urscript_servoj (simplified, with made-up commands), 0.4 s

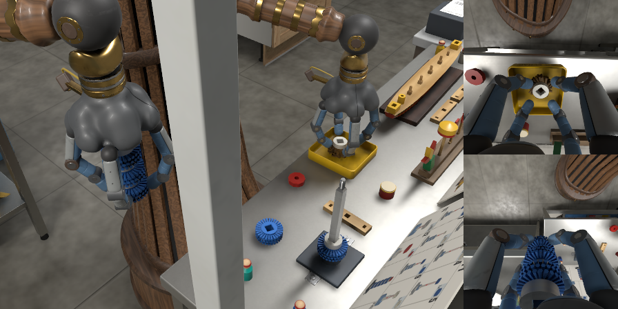R joints 72 53 -100 116 53 -98 -23, 547 -299 282, 0 0 -100, 38 92 0, 50, tips 0 -33 177, 33 0 176, 0 37 177, -37 0 177. L joints -90 40 135 108 -27 -78 -67, 401 247 47, 1 0 -100, -93 36 0, 58, tips 0 42 179, 36 0 179, 0 -36 179, -36 0 179. Torso joints 652. Base. Camera 1134 -376 832, -68 30 -66, 43 90 -3
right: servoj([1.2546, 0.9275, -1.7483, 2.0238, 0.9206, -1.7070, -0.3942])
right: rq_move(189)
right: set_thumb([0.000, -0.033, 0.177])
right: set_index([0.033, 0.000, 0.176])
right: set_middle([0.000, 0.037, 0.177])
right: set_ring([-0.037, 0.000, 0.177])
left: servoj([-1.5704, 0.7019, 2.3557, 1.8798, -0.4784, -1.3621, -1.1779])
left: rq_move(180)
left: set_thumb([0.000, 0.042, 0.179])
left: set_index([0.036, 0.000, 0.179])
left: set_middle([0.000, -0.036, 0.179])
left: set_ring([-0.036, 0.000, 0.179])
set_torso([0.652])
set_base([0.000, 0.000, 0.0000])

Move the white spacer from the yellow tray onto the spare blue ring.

right: servoj([1.2552, 0.9278, -1.7479, 2.0254, 0.9210, -1.7077, -0.3938])
right: rq_move(208)
right: set_thumb([-0.001, -0.011, 0.165])
right: set_index([0.000, 0.004, 0.157])
right: set_middle([-0.004, -0.007, 0.149])
right: set_ring([0.007, 0.006, 0.148])
left: servoj([-1.5758, 0.7084, 2.3634, 1.8834, -0.4808, -1.3574, -1.1753])
left: rq_move(201)
left: set_thumb([0.000, 0.030, 0.179])
left: set_index([0.027, 0.000, 0.179])
left: set_middle([0.000, -0.027, 0.179])
left: set_ring([-0.027, 0.000, 0.179])
set_base([0.000, 0.000, -0.0001])
